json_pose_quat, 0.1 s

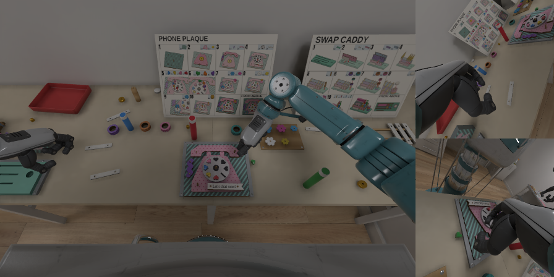R 424 -133 856, 0 0 -100, -65 76 0, 14, tips 18 27 107, 17 67 108, 7 44 74. L 345 383 947, 0 1 -100, -86 50 0, 12, tips 17 -27 106, 18 -66 108, 6 -43 74. Base. Head 0 57. Camera 125 0 1387, 54 0 -84, 0 -100 0
{"right": {"position": [0.424, -0.133, 0.856], "rotation": [0.002, -0.349, 0.937, 0.001], "gripper": 0.014, "thumb": [0.018, 0.027, 0.107], "index": [0.017, 0.067, 0.108], "middle": [0.007, 0.044, 0.074]}, "left": {"position": [0.345, 0.383, 0.947], "rotation": [0.002, -0.499, 0.867, 0.002], "gripper": 0.012, "thumb": [0.017, -0.027, 0.106], "index": [0.018, -0.066, 0.108], "middle": [0.006, -0.043, 0.074]}, "base": [0.000, 0.000, 0.000], "head": [0.000, 0.999]}

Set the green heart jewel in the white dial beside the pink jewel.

{"right": {"position": [0.420, -0.140, 0.851], "rotation": [0.002, -0.422, 0.907, 0.001], "index": [0.018, 0.067, 0.108]}, "left": {"position": [0.345, 0.384, 0.947]}}
